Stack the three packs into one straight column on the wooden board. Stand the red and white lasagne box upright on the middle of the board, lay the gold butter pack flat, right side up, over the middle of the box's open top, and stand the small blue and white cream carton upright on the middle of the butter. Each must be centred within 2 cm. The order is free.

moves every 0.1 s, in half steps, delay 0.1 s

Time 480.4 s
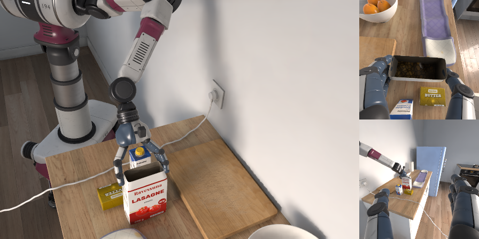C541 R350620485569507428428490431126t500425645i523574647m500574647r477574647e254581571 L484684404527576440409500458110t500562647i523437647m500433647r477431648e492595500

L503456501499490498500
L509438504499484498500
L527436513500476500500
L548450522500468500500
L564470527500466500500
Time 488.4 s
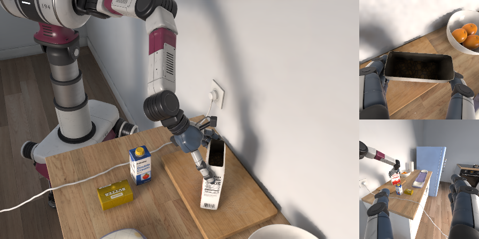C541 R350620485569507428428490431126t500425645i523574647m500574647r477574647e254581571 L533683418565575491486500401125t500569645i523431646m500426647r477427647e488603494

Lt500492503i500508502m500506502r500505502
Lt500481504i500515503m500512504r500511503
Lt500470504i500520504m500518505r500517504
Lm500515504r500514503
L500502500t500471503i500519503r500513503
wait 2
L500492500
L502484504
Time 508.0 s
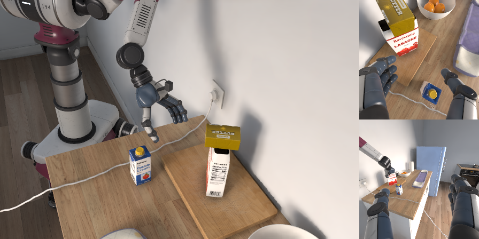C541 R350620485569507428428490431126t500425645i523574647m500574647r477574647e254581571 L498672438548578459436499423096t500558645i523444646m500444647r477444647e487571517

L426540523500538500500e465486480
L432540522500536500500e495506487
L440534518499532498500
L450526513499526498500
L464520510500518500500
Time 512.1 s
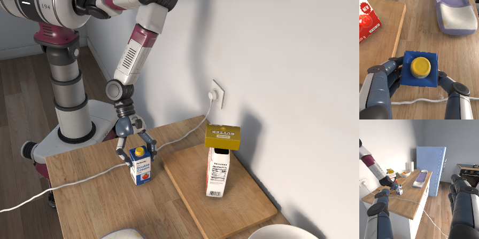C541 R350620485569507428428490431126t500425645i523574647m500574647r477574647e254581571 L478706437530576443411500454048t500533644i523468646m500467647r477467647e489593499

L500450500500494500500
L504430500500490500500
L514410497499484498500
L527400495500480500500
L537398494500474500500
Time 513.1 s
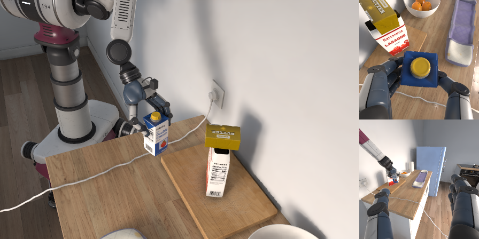C541 R350620485569507428428490431126t500425645i523574647m500574647r477574647e254581571 L492666436546577456431500428048t500533644i523468647m500467647r477467647e466560512

L555402489499470498500
L565412491500468500500e514496518
L573422489500468500500e507502501
L580432485500468500500e514512488
L591446484499466498500e525526475
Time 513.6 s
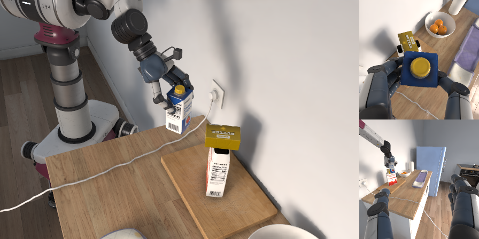C541 R350619485569507428428490431126t500425645i523574647m500574647r477574647e254581571 L508641433557577471454500411048t500533644i523468647m500467647r477467647e464555518

L600462484499466498500e532538465
L600480484499470498500e532544458
L589494485499474498500
L564514489499480498500
L540532495501486497500
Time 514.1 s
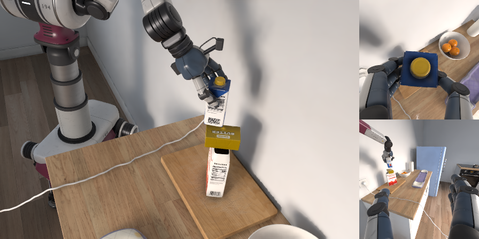C541 R350620485569507428428490431126t500425645i523574647m500574647r477574647e254581571 L533633430562577488482500402048t500533644i523468647m500467647r477467647e472566509

L517534498499490498500
L504522498
L497510499499498498500
hold
hold
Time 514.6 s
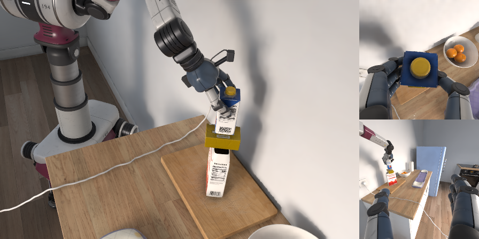C541 R350620485569507428428490431126t500425645i523574647m500574647r477574647e254581571 L539640429564577494490500401048t500533644i523468647m500467647r477467647e474571504

hold
L498500501
L500504500
L500506500
L500508500
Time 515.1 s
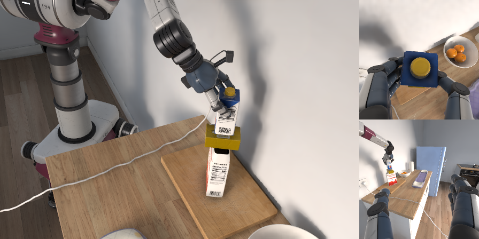C541 R350620485569507428428490431126t500425645i523574647m500574647r477574647e254581571 L539640429564577494490500401048t500533644i523468647m500467647r477467647e474572504

L500508500
L500506500
L498506501
L498506501
L500506500
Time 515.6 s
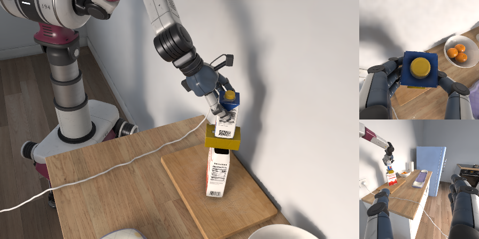C541 R350620485569507428428490431126t500425645i523574647m500574647r477574647e254581571 L539643429564577494490500401048t500533644i523468647m500467647r477467647e474572503

L500508500
L500498500
hold
L500498500
hold
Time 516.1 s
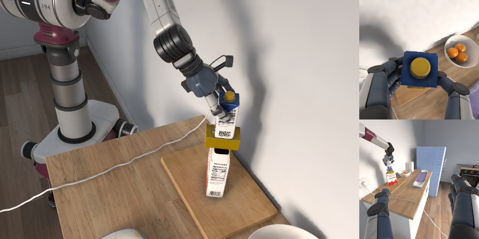C541 R350620485569507428428490431126t500425645i523574647m500574647r477574647e254581571 L539643429564577494490500401048t500533644i523468647m500467647r477467647e474573503

hold
hold
L500500500t500477494i500514497m500514497r500514497
L500502500t500490498i500506499m500506499r500506499
Lt500501500i500499500m500499500r500499500
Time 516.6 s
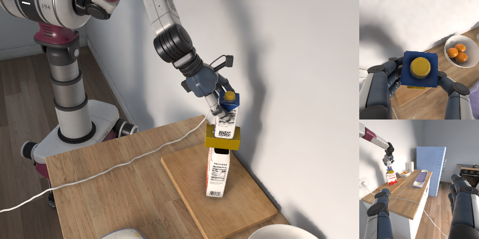C541 R350620485569507428428490431126t500425645i523574647m500574647r477574647e254581571 L539643429564576494490500401048t500533644i523468647m500467647r477467647e474573503

Lt500502500i500498500m500498500r500498500
Lt500502500i500497500m500497500r500497500
L498500501t500503500i500496500m500496500r500496500
L494490501t500510500i500490500m500490500r500490500
L488478502t500519500i500483500m500483500r500483500
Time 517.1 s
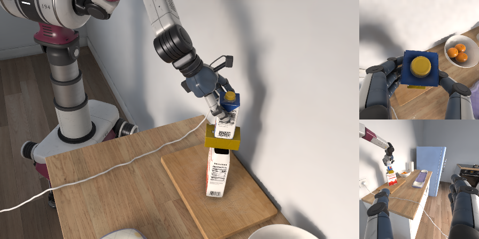C541 R350620485569507428428490431126t500425645i523574647m500574647r477574647e254581571 L539643429564577494490500401055t500537645i523465647m500464647r477464647e474573503

L477460503t500521500i500477500m500478500r500477500
L469444505t500527500i500474500m500474500r500476500
L462424504t500524500i500481500m500481500r500481500
L457412504t500518499m500489500
L460404505t500509499i500493499m500493499r500492499
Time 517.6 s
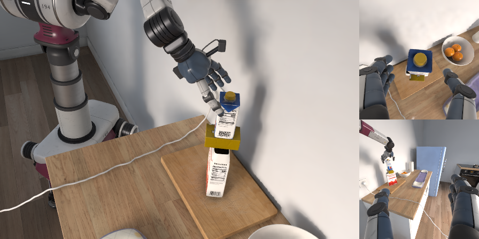C541 R350620485569507428428490431126t500425645i523574647m500574647r477574647e254581571 L532631430564576493490500401116t500567646i523433647m500433647r477434647e471566507

L464404505e473472517
L474408502e474480511
L480412501
L485426501i500499500
L489442501
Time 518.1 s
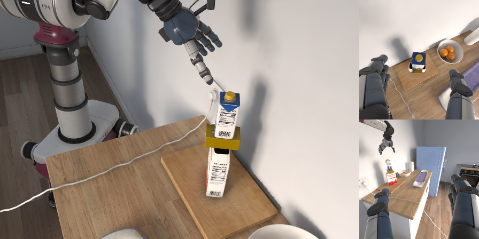C541 R350620485569507428428490431126t500425645i523574647m500574647r477574647e254581571 L523606431564576493490500401126t500576645i523427646m500426646r477426646e465560511

L492460502
L496474500
L497486499
hold
hold
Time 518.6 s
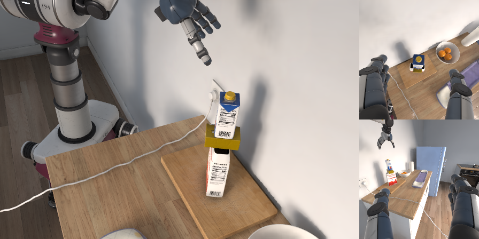C541 R350620485569507428428490431126t500425645i523574647m500574647r477574647e254581571 L521596431564577494490500401126t500576645i523426646m500426646r477426646e463559511

hold
hold
hold
hold
hold
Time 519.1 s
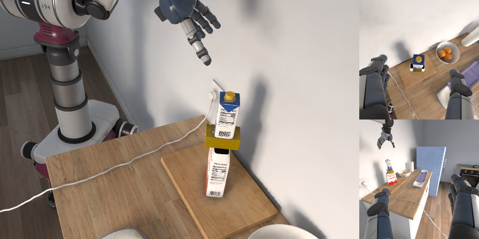C541 R350620485569507428428490431126t500425645i523574647m500574647r477574647e254581571 L521596431564576494490500401126t500576645i523426646m500426646r477426646e463559511

hold
hold
hold
hold
hold
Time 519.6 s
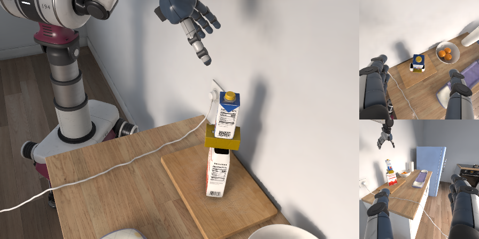C541 R350620485569507428428490431126t500425645i523574647m500574647r477574647e254581571 L521596431564576494490500401126t500576645i523426646m500426646r477426646e463559511

done
